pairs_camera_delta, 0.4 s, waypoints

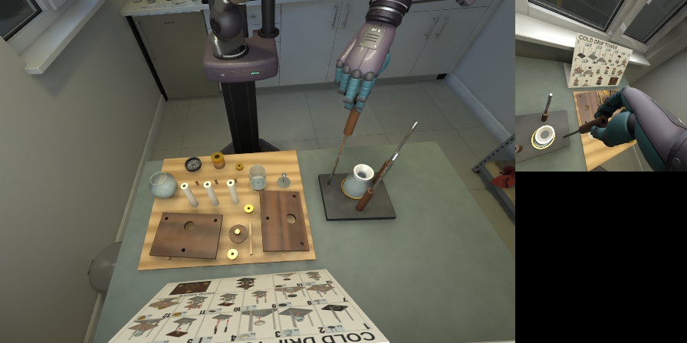R 212 -145 479, 11 58 80, -61 68 -41, 13, tips 16 31 125, 21 59 126, 4 58 125, -10 40 66, -21 39 60. Base. Camera 662, -5 -58 -82

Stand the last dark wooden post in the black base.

position x=+7 y=+96 z=+138 rotation rx=-12.3 ry=+13.9 rz=-8.7 grip=-13 thumb thumb_x=-1 thumb_y=+9 thumb_z=-2 index index_x=+0 index_y=-2 index_z=-1 middle middle_x=+0 middle_y=-6 middle_z=-2 ring ring_x=+0 ring_y=-1 ring_z=+0 little little_x=+0 little_y=-1 little_z=-1
